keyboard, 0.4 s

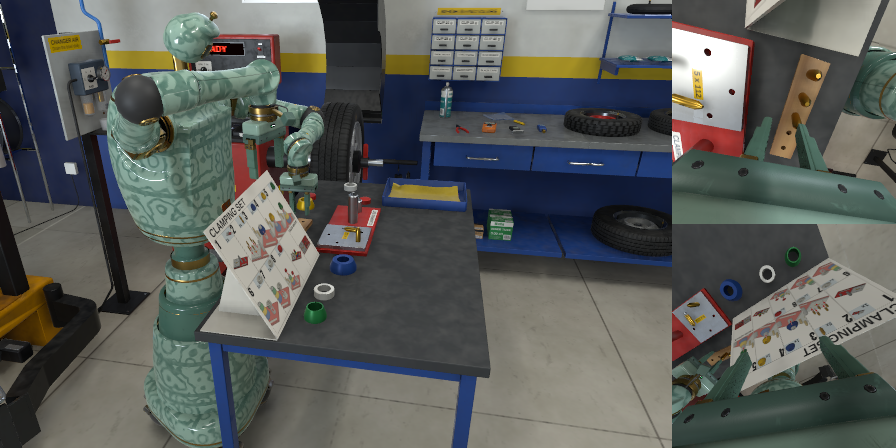R -171 383 1176, 0 100 0, -48 0 -88, 95. L -119 628 1484, 1 100 -1, -98 1 22, 34. Base. Camera 723, 0 41 91, 100 1 0

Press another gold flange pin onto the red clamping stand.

L> a16 f5 w8
